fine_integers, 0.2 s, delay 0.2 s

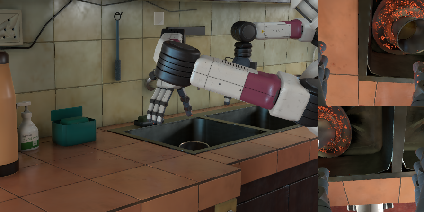R 607 -67 284, 1 0 -100, 0 -100 0, 126, tips 0 -76 145, 23 74 147, 0 74 147, -23 74 147. L 624 259 264, 0 0 -100, -1 -100 0, 126, tips 0 76 145, 23 -74 147, 0 -74 147, -23 -74 147. Camera -530 1410 590, 71 -68 -18, -69 -73 1
60708,-6658,28447,31392,3,153,12610,0,-7595,14492,2303,7373,14655,0,7382,14661,-2303,7442,14681,62353,25866,26426,31388,-141,45,12610,0,7622,14467,2303,-7386,14653,0,-7404,14659,-2303,-7442,14670

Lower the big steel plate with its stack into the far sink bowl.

done
